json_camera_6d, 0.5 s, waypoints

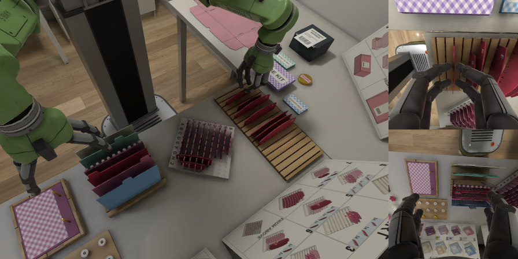R -249 62 448, -4 51 86, 78 -52 35, 126, tips 18 -74 147, 18 74 147, -18 74 147, -18 -74 147. L 188 -154 789, -12 56 82, 55 72 -41, 6, tips 19 11 147, 18 -11 146, -18 -11 146, -18 11 147. Base. Camera 654, 4 -51 -86
{"right": {"position": [-0.249, 0.062, 0.448], "rotation": [-0.623, -0.683, 0.381, 0.781, -0.520, 0.345], "gripper": 0.126, "thumb": [0.018, -0.074, 0.147], "index": [0.018, 0.074, 0.147], "middle": [-0.018, 0.074, 0.147], "ring": [-0.018, -0.074, 0.147]}, "left": {"position": [0.188, -0.154, 0.789], "rotation": [0.824, -0.400, 0.401, 0.553, 0.723, -0.415], "gripper": 0.006, "thumb": [0.019, 0.011, 0.147], "index": [0.018, -0.011, 0.146], "middle": [-0.018, -0.011, 0.146], "ring": [-0.018, 0.011, 0.147]}, "base": [0.000, 0.000, 0.000]}

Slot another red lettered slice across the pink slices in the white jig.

{"right": {"position": [-0.249, 0.062, 0.448], "rotation": [-0.623, -0.683, 0.381, 0.781, -0.520, 0.346], "gripper": 0.126, "thumb": [0.018, -0.074, 0.147], "index": [0.018, 0.074, 0.147], "middle": [-0.018, 0.074, 0.147], "ring": [-0.018, -0.074, 0.147]}, "left": {"position": [0.186, -0.144, 0.802], "rotation": [0.824, -0.401, 0.401, 0.553, 0.723, -0.414], "gripper": 0.006, "thumb": [0.019, 0.009, 0.147], "index": [0.018, -0.010, 0.146], "middle": [-0.018, -0.011, 0.147], "ring": [-0.018, 0.009, 0.147]}, "base": [0.000, 0.000, 0.000]}
